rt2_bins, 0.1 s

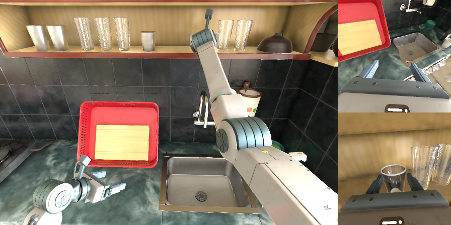R 989 -131 871, 98 -18 -7, -18 -98 0, 68. L 572 227 434, 71 -40 -57, -50 -87 0, 92. Head 2 29. Camera 146 4 960, 87 3 -49, 3 -100 0

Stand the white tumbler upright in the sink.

0 126 129 128 128 128 128 96 128 128 128 128 128 128 43 128 128
